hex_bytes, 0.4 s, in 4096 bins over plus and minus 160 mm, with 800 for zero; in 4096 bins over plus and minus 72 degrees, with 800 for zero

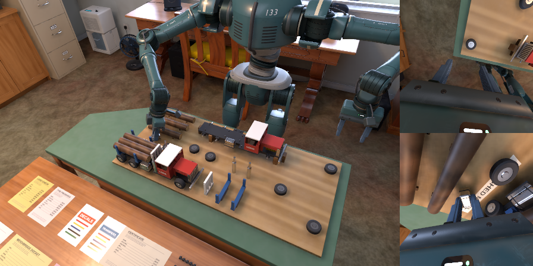R -249 809 833, -25 97 -7, 29 0 -96, 21. L 471 657 638, 0 100 0, -87 0 48, 63. Base. Camera 845, -4 69 72, 100 6 0

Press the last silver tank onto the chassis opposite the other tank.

7E180375A802800807E998008008008008008006CA800800800
